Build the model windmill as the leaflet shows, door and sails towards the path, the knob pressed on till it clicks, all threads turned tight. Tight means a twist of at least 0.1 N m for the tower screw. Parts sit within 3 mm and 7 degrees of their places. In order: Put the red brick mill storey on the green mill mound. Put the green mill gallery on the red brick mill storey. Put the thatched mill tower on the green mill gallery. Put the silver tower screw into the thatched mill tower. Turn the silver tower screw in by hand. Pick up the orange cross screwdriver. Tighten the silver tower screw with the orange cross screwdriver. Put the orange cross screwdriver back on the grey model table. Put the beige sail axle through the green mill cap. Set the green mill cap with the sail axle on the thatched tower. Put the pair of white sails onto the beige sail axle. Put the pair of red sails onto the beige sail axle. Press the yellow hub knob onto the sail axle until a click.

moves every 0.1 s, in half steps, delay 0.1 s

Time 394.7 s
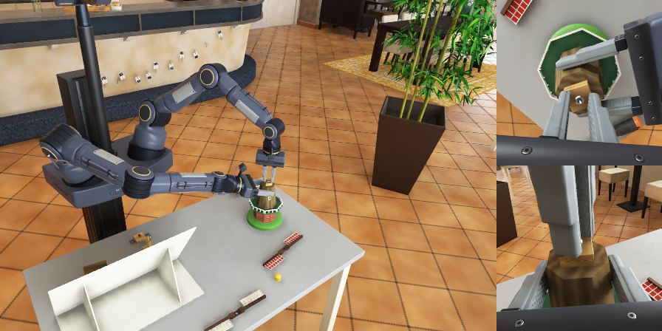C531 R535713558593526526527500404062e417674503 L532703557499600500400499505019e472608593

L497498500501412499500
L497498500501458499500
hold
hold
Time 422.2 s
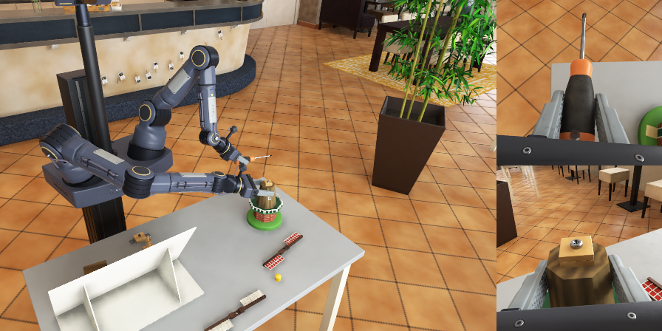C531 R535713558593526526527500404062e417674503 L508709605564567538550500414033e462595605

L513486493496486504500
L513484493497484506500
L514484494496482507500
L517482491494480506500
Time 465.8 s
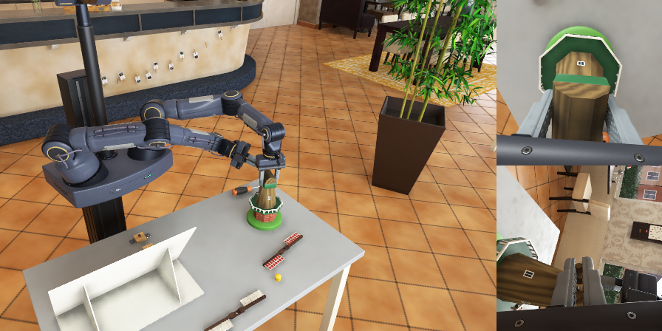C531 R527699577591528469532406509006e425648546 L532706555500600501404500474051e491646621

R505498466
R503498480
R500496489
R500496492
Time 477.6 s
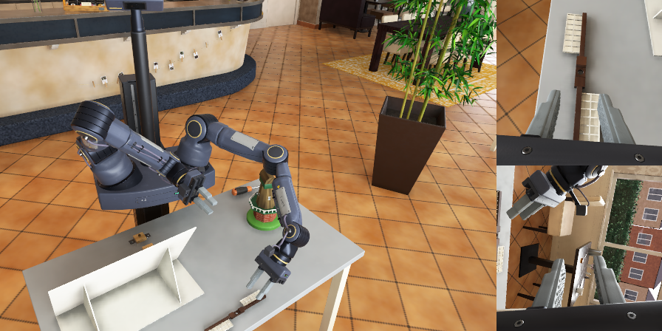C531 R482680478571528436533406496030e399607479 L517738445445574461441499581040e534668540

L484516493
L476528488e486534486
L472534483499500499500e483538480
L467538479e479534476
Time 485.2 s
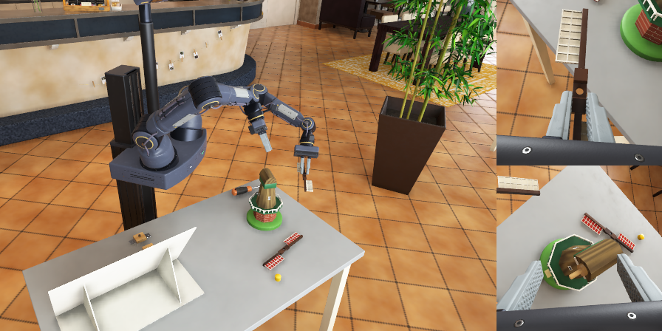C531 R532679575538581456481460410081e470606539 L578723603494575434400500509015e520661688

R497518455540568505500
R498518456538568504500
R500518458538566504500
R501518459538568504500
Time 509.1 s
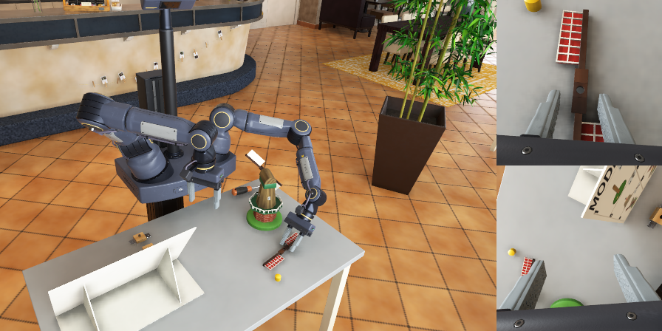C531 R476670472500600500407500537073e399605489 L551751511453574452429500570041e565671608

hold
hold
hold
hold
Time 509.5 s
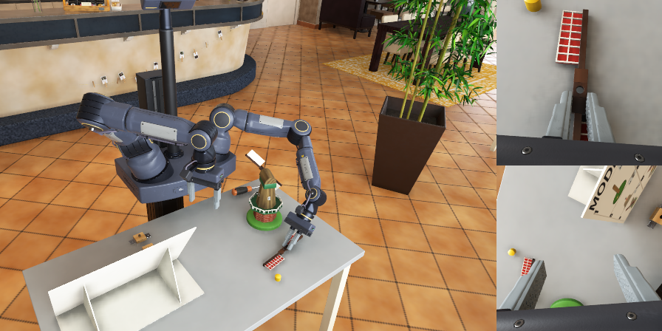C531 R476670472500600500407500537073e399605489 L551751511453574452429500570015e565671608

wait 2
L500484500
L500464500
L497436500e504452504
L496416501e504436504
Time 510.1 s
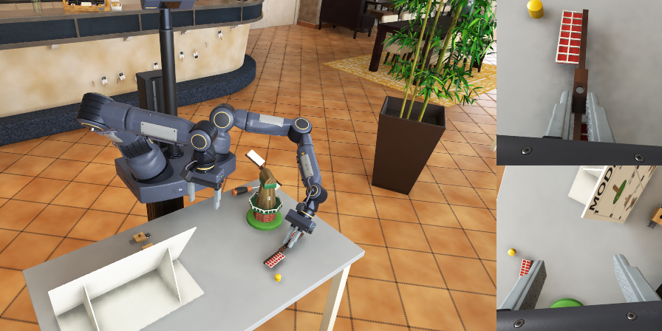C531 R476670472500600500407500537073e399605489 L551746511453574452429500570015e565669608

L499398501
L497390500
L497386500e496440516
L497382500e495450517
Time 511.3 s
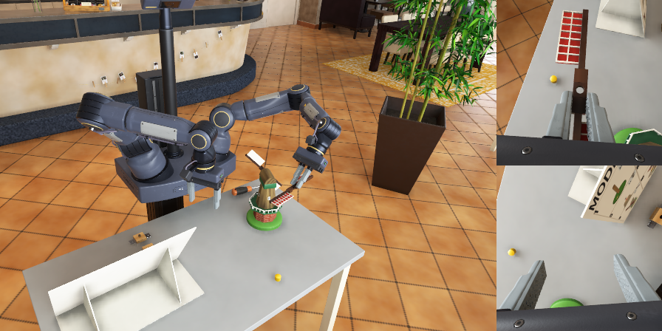C531 R476670472500600500407500537073e399604489 L551674510453574452428500570015e562634616

L497466500
L497488500
hold
hold
B497501502
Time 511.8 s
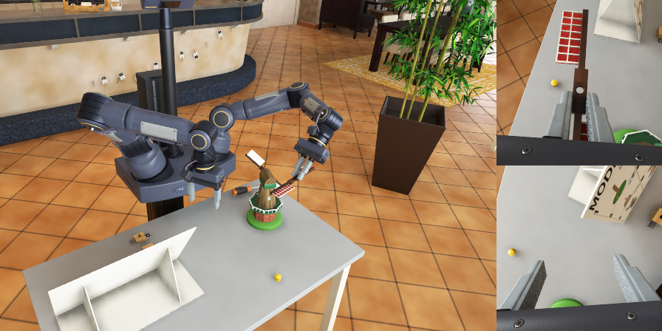C531 R476670472500600500407500537073e399604489 L551668510453574452429500570015e561631615

B487504509
B472507519
B459511528
B450513534
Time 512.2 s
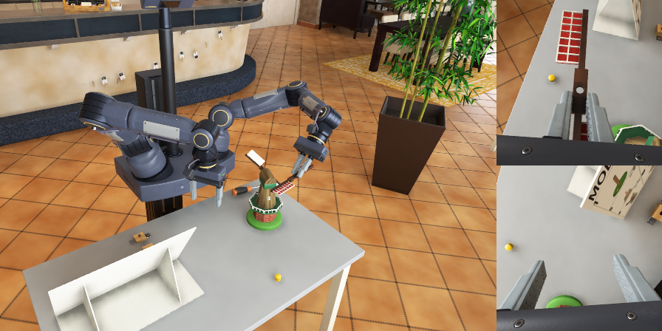C531 R477671478500600501406500534073e399604493 L551669518454574451427500568015e558631624

B445514538
B444514539
B447513537
B455511530
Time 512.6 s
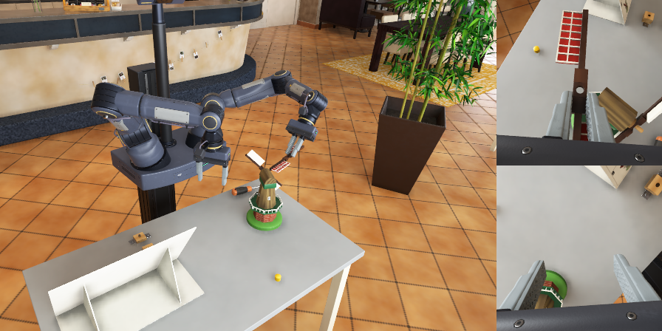C531 R479670506500600500403500524073e401604512 L549668554460574446420500560015e544631659

B467509522
B480506514
B494503509
B501504518
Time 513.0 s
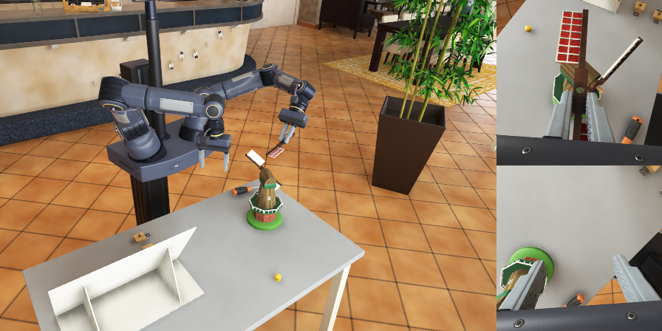C531 R479670524500600500401500517073e401605523 L545668577464574443416500554015e534631681

B504509535
L499498507500500500500 B504513550
L499496510 B504514555
B503513550
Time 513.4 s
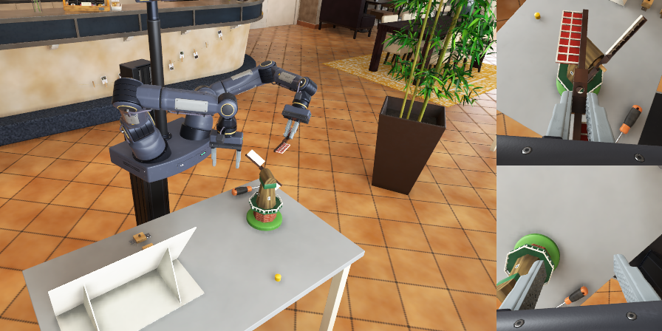C531 R493670532500600501400500507073e414605525 L553668590469574441411500546015e531631694

B503509535
B502504519
hold
hold
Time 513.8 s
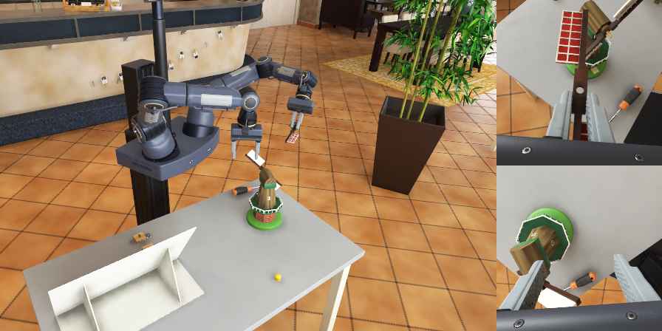C531 R507670545500600500400500496073e430604528 L560668610476574437407500536015e528631709

hold
hold
hold
hold
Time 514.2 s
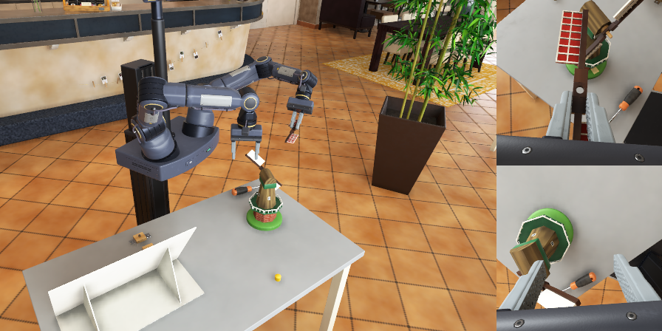C531 R507670544500600500400500496073e430604528 L560668609476574437407500536015e528631709

hold
R513510507500496500507 L517492505503496489500
R533524515500490500500 L538486512505490477500
R554540525500486500500 L560482519508484463500
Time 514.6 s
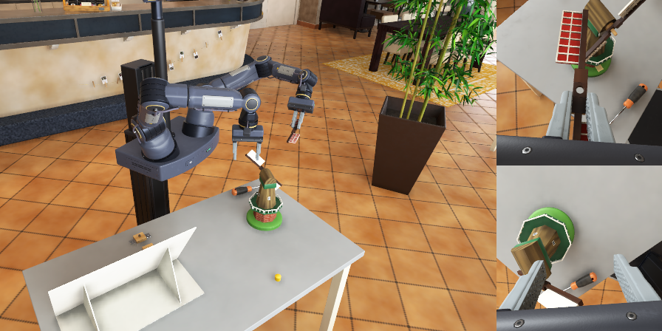C531 R509672545500600500400500494073e431605528 L563667610481576438406505534015e527630709

R567550529499482499500 L568484522511482452500
R573554532499480499500 L555498523509484445500
R571552533499480499500 L533518524506488439500
R558542529500484500500 L503538520503492436500
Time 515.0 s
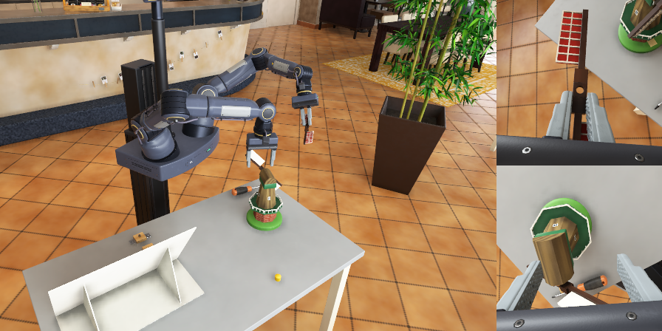C531 R524683551500600500402500481080e446614529 L576666614517580443410536524015e522621711

R543530519501488499500 L480546514502498438500
R520514508500494497500 L470536505501504456500
R504504501 L472524498500506475500
L479518499498504482500e480464478
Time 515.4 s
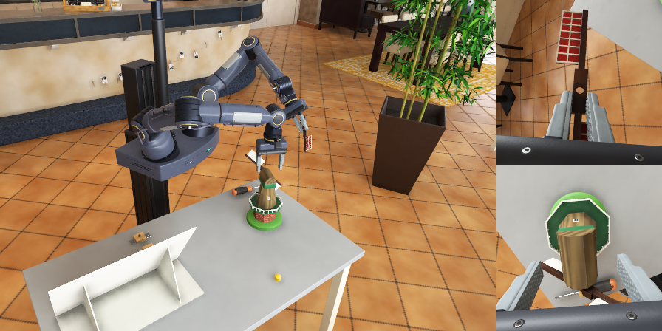C531 R531688555500600500403500474080e457620532 L573675616546568444430567524015e511609715

L480518500498506484500e481464473
L479518502501506484500e491482486
L477518500501504484500e507510504
L476520499500506483500e522538527
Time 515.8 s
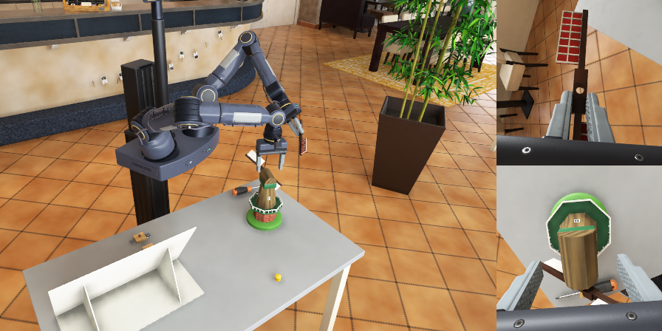C531 R532688554500600500403500474080e457620532 L569679616552563442440575527015e507603711

L475522497498508479500e535576551
L462534496498516467500e548628574
L449542495497522458500e548664577
L438548492495532451500e531680575
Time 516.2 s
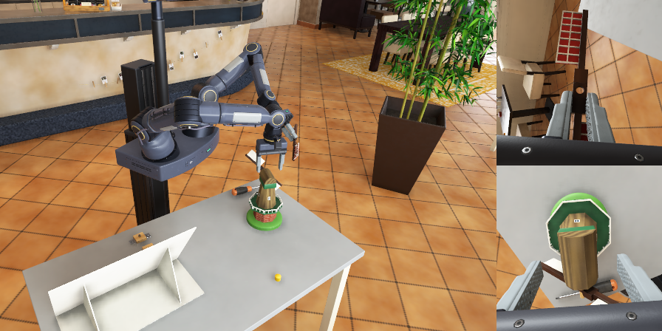C531 R532688554500600500403500474080e456620532 L561686616557552436457585531015e513618721

L423556487497542449500e506686565
L415562481499548449500e485668553
Re503504500 L411564474502554452500e472642537
L420554464505558460500
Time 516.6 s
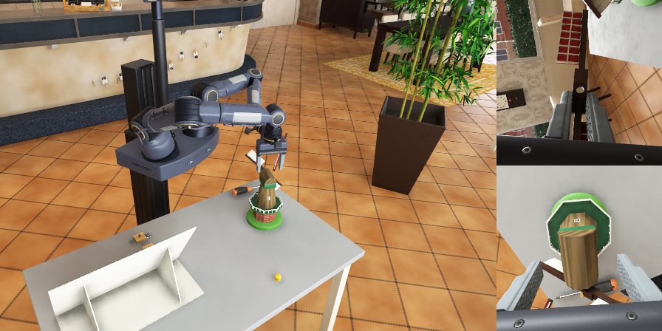C531 R532688555500600500403500474080e457620532 L545699613549530418502594535015e515656735

L439538454508560466500
L460516444512560470500
L482494432515560473500
L501476428520560477500
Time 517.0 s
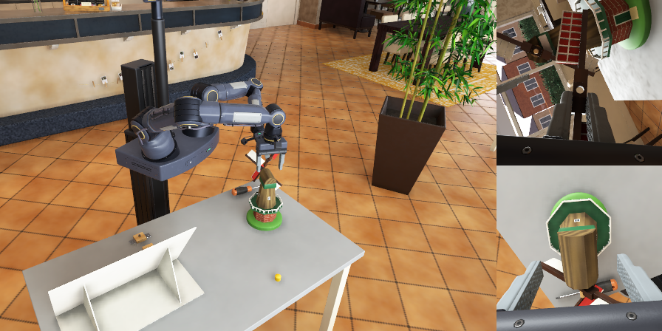C531 R532688555500600500403500474080e457620532 L534705602516527405540586531015e516668734

L508468429521558479500
L511466432521554481500
L511470432521548484500
L505482441515534490500
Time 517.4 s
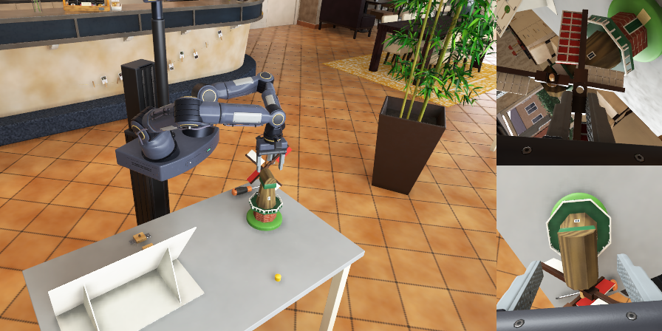C531 R532688554500600500403500474080e457620532 L536699587481541411564574521015e530653716

L497496455
L493504473501502499500
hold
hold
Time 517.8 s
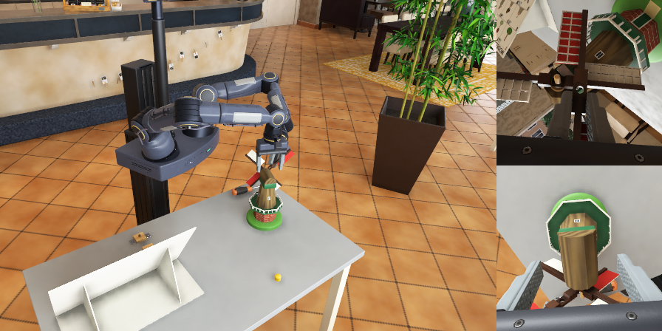C531 R532688554500600500403500474080e456620532 L536699579473547416568571518015e535649702

hold
hold
R497510500
R497522500
R499538501 L497500500
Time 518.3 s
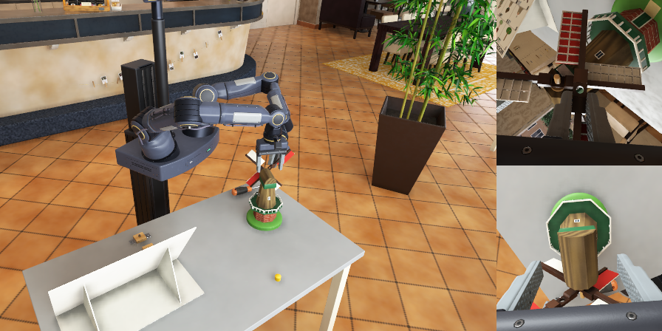C531 R532689554500600500403500474080e457621532 L536699579474547416568571518015e535649702

R499548501500502500500
R499552501
R499550501
R497542503
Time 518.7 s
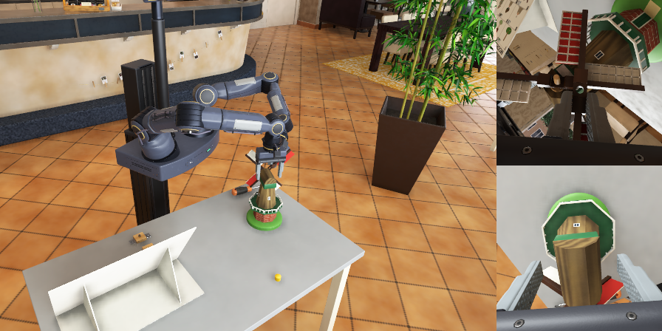C531 R532699555500600500403500475080e458624531 L536699579474547416568571518015e535649702

R497528500
R497514500
hold
hold
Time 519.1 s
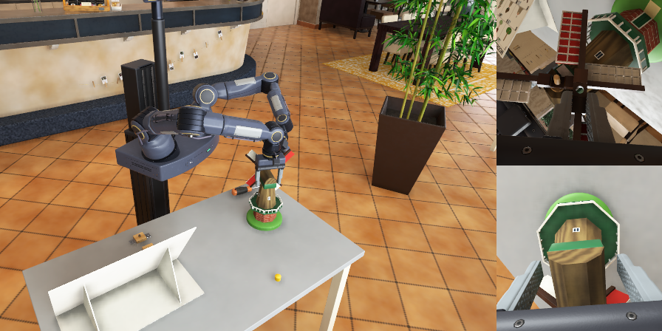C531 R532706555500600500403500475080e459627530 L536699579474547416568571518015e535649702

hold
R497498500500500500460
R497498500500500500460
R497498500500500500460
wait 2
R500498500500500500460
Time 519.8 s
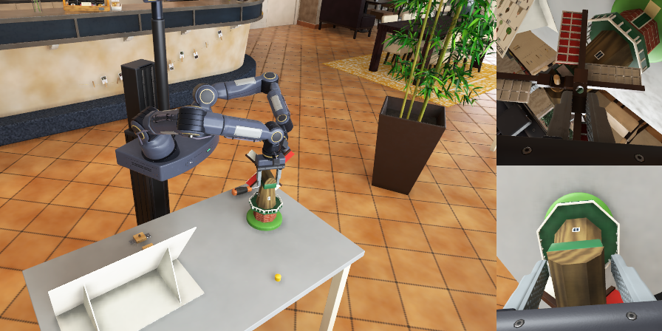C531 R532706555500600500403500475061e459627530 L536699579474547416568571518015e535649702

R499498501500500500460
R497498500500500500490
R497498500500500500490
R497498500500500500490
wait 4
L466490492500502500500
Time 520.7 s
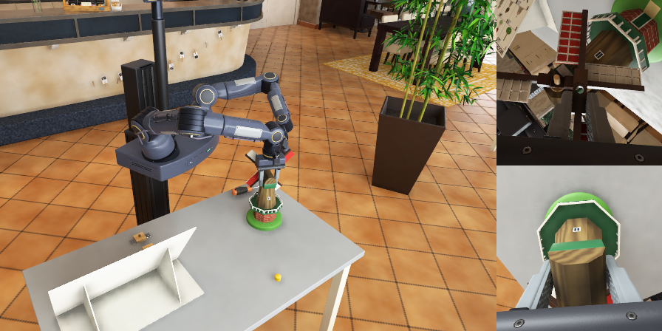C531 R532706555500600500403500475051e460627530 L536699579474547416568571518015e535649702

L440484484501504499500
L455488484
L483494489
L498498490
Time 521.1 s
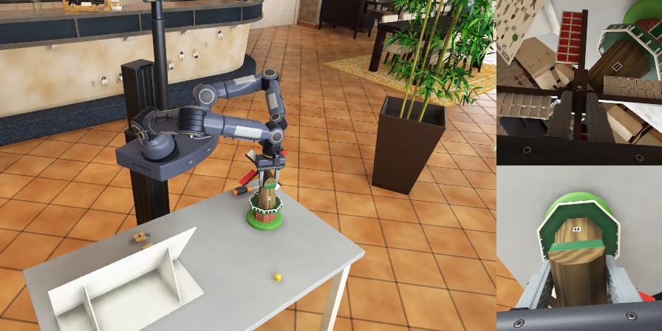C531 R532706555500600500403500475051e460627530 L528697576473548416569570518015e535644700

L501498490
L500498494
hold
hold
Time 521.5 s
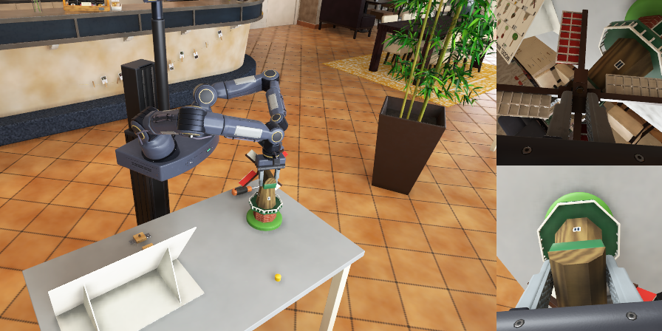C531 R532706555500600500403500475051e460627530 L528697574472547416569571517015e535645698

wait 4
L500498492
L503498483497500500500
L501498482
L503498486
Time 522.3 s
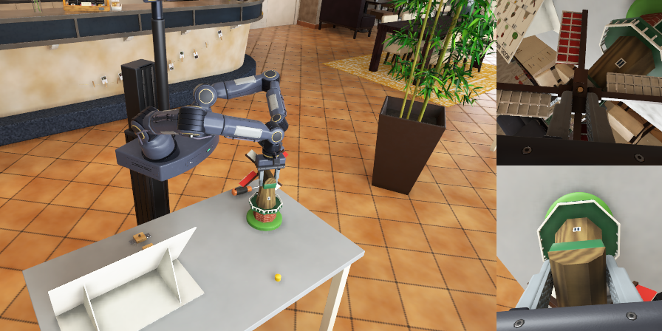C531 R532706555500600500403500475051e460627530 L529697573472547416569571517015e536645696

L501498490
L499498493
L499498496
hold
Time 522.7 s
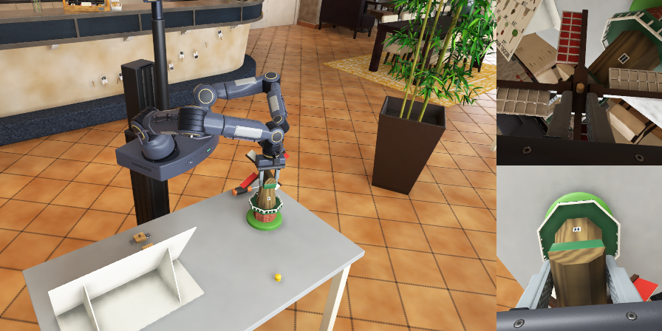C531 R532706555500600500403500475051e460627530 L529697570472546416569571517015e537646694

hold
L497498500500500500523
hold
hold
hold
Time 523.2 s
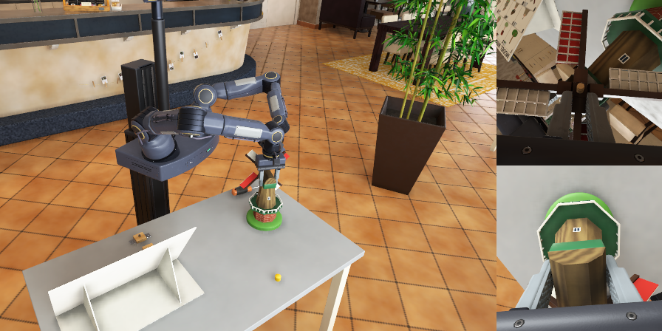C531 R532706555500600500403500475051e460627530 L529697570472547416569571517015e537646694

hold
hold
L500498503
L502492513
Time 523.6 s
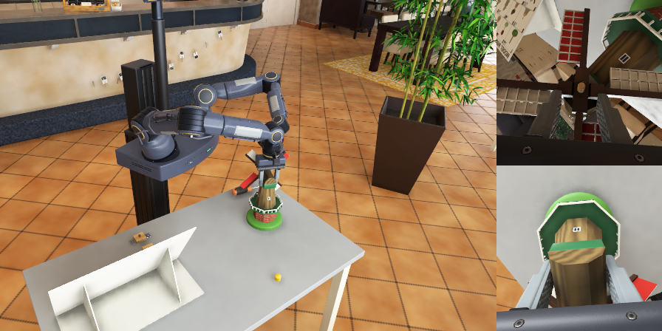C531 R532706555500600500403500475051e460627530 L529697570472547416569571517038e537646694

L506484525
L510476541
L513472549
L513470552
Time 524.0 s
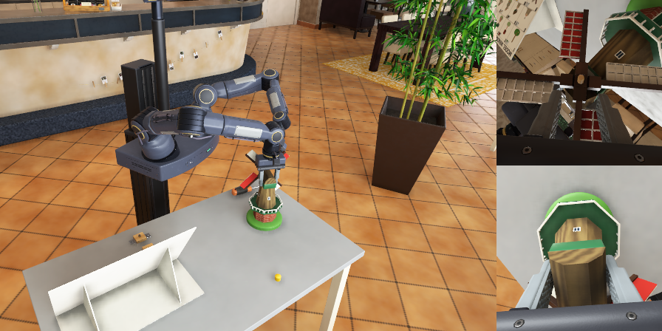C531 R532706555500600500403500475051e460627530 L532693577472547416569571517038e535644699

L513472549
L510478538
L506484525
L502492513
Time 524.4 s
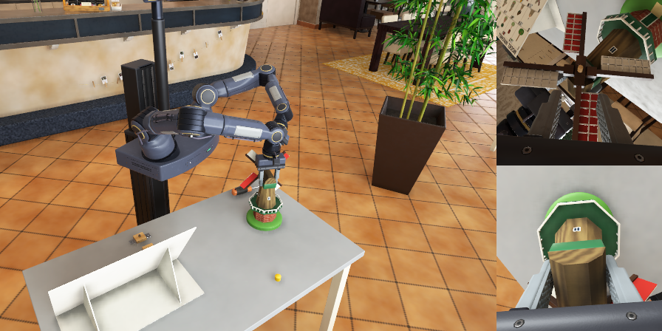C531 R532706555500600500403500475051e460627530 L534688586472547416569571517038e531641708

hold
hold
R497498500500500500522
L497498500
hold
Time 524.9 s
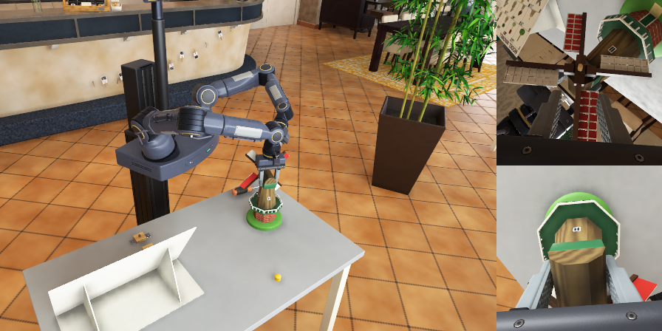C531 R532706555500600500403500475051e460627530 L535687587472547416568571517038e530641710

hold
hold
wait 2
R499490499
R499476499
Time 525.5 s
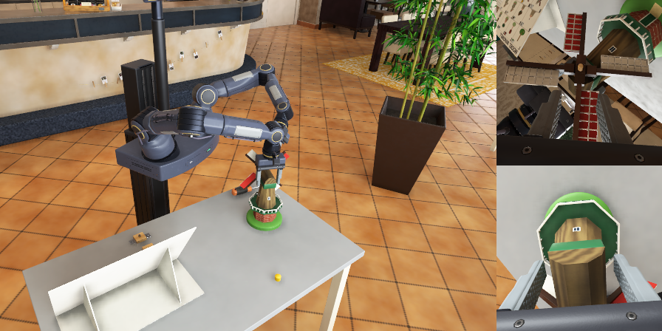C531 R532706555500600500403500475073e460627530 L535687587472547416569571517038e530641710

R499460501
R497446503
R497438500
R497436500e493484504
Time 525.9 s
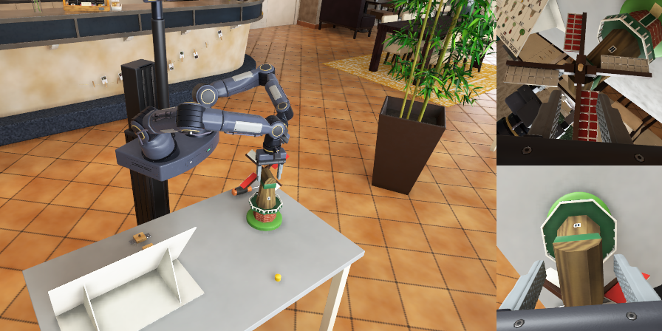C531 R532698555500600500403500475073e458624531 L535687587472547416569571517038e530641710

R497446500
R499460499
R499476499
hold
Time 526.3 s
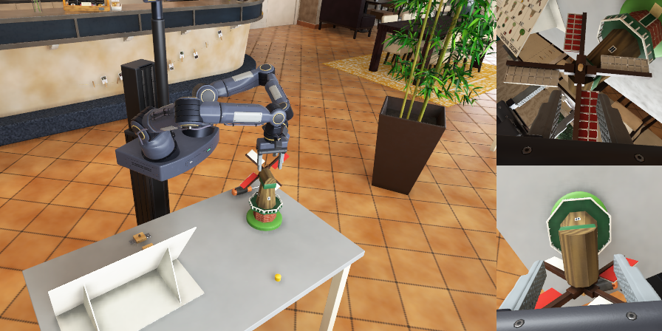C531 R532687555500600500403500475073e457620532 L535687587472547416569571517038e530641710

hold
R493500493490492496477 L497498500501500499540
R487500482479482490500 L497498500500500500540
R483498469466470486500 L497498500500500500540
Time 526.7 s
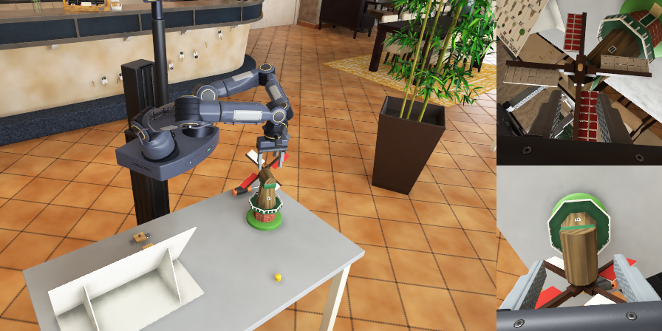C531 R532686554501600497404500473073e456619532 L535687587472547416569571517038e530641710

R481496459457462484500 L497498500500500500540
R480494455455456484500 L497498500500500500537
R480494455453456485500
R480494458450456488500
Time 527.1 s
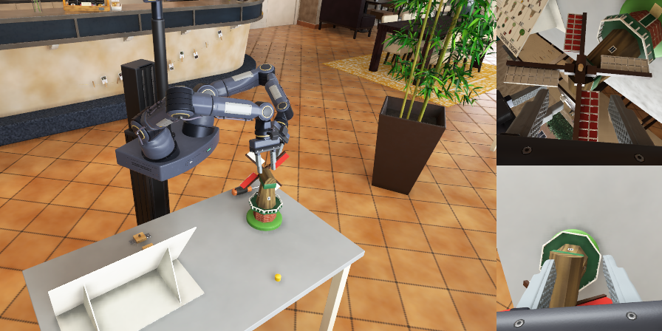C531 R528686546516594471414499448050e449611532 L535687587472547416568571517072e530641710

R480492461449456492500
R480490461448456496500
R480490461446456501500e480484503
R480492461443456503500e483490500
